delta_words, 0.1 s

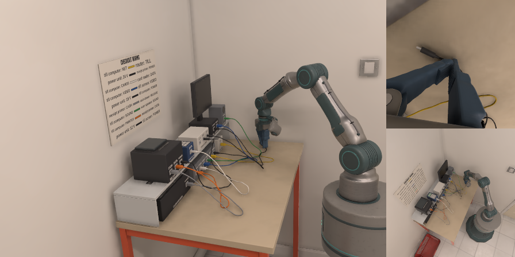R 343 758 1910, 0 100 0, 46 0 -89, 0. Base. Camera 1594, -2 31 95, 100 8 0

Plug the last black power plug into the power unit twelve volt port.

R right 18 down 2 near 23 tipnear 1 ccw 5 B500500500
